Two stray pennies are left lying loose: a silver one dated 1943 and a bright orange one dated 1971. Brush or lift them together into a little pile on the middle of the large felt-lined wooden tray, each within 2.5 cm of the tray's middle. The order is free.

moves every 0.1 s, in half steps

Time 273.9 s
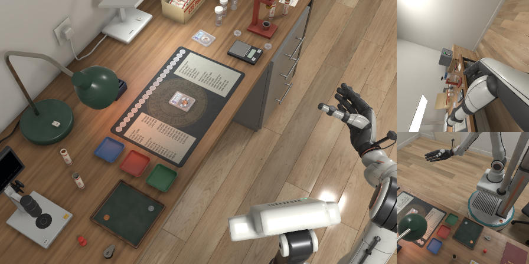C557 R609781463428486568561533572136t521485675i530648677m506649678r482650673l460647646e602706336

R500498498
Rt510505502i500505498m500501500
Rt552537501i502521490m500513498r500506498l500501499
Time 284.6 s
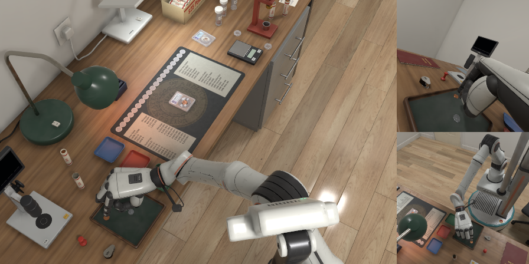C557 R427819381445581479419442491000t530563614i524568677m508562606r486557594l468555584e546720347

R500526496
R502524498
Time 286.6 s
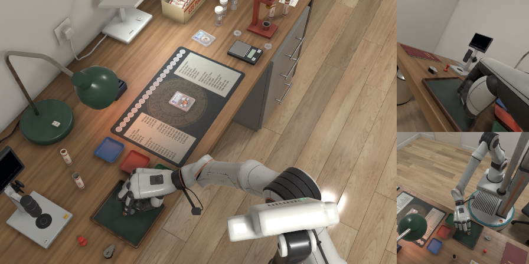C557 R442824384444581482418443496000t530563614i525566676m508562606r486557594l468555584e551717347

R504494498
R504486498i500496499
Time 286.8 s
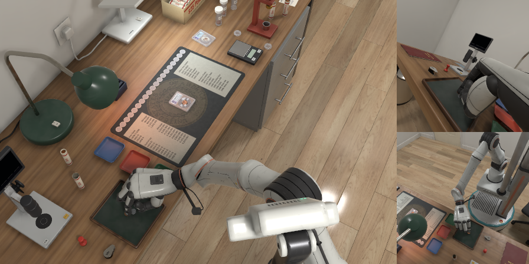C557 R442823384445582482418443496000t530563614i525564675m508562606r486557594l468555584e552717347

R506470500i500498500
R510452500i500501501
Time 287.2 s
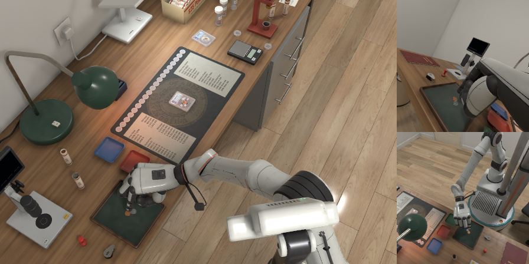C557 R445813384445581483418443496000t530563614i525566676m508562606r486557594l468555584e556713343

R554432494
R568434492
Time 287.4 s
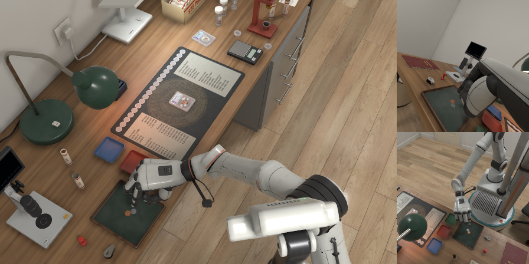C557 R450807383444581483418443496000t530563614i525567676m508562606r486557594l468555584e562709338

R574444492
R568456494
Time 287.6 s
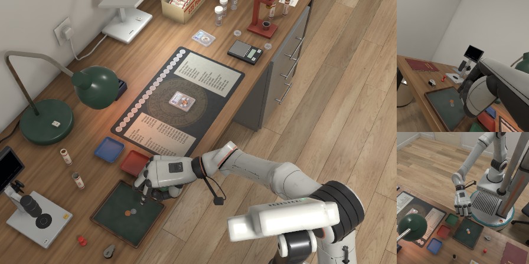C557 R458801383444581483418443496000t530563614i525567676m508562606r486557594l468555584e568705333

R552470494
R534482495
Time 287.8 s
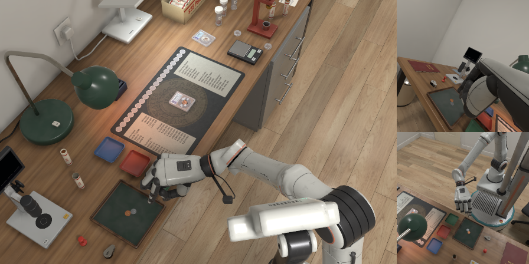C557 R464797382444581483418443496000t530563614i525567676m508562606r486557594l468555584e572704330

R516494498
hold
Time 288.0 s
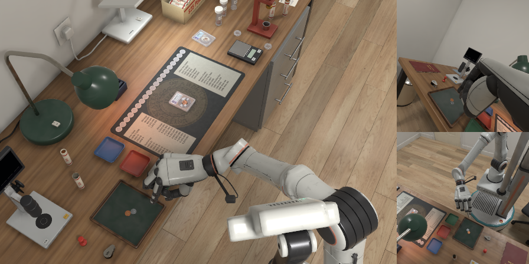C557 R466797382445581483418443496000t530563614i525567676m508562606r486557594l468555584e573703329

hold
hold
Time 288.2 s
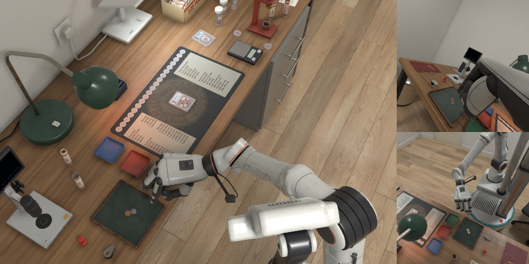C557 R466797382445582483418443496000t530563614i525567676m508562606r486557594l468555584e573703329

hold
hold
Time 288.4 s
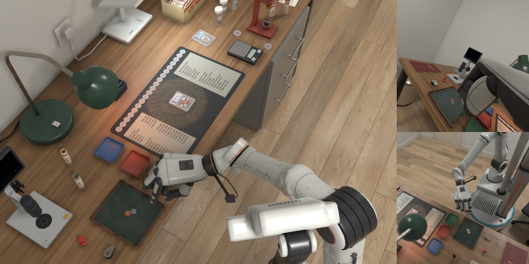C557 R466797382445582483418443496000t530563614i525567676m508562606r486557594l468555584e572703329

R502498500
hold
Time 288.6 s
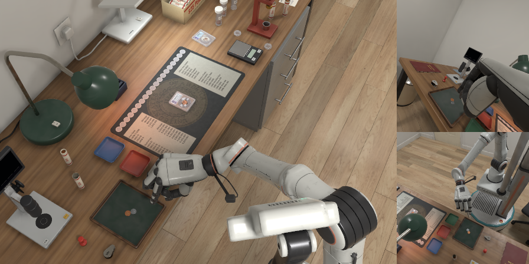C557 R466797382445582483418443496000t530563614i525567676m508562606r486557594l468555584e572703329

hold
hold
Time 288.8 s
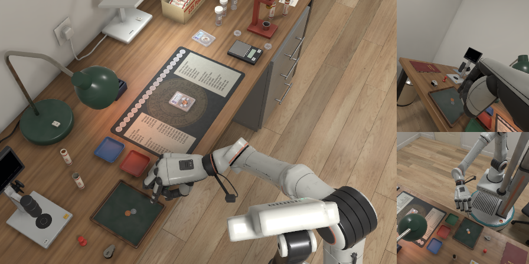C557 R466797382445582482418443496000t530563614i525567676m508562606r486557594l468555584e573703329

done
